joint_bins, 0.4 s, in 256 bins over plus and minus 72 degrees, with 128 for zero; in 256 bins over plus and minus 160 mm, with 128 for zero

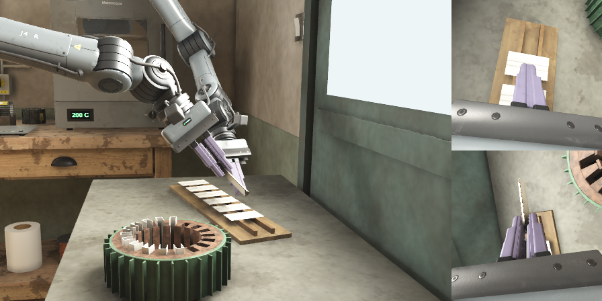R joints 6 43 -39 104 -17 -44 -52, 492 -211 163, 61 17 -77, -63 -49 -60, 10. L joints 29 23 -79 78 -5 -24 -134, 469 -26 76, 49 -51 -71, -73 -69 0, 0. Torso joints 653. Base. Camera 785 -1033 353, -32 93 -18, 94 33 1

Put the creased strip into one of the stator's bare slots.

114 121 145 134 138 115 164 19 128 128 128 128 128 128 128 0 128 128 128 128
